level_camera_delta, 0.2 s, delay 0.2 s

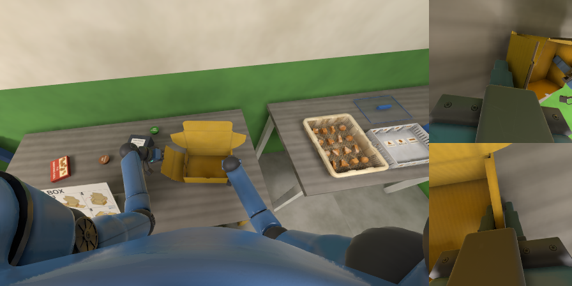R 95 864 402, 10 89 44, 99 -11 0, 19. L -241 821 408, 56 80 22, 82 -57 -2, 0. Base. Camera 1668, 0 85 53, 100 0 0

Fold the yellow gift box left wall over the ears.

R500510500502500499499 L502494501501499500530 B500500500
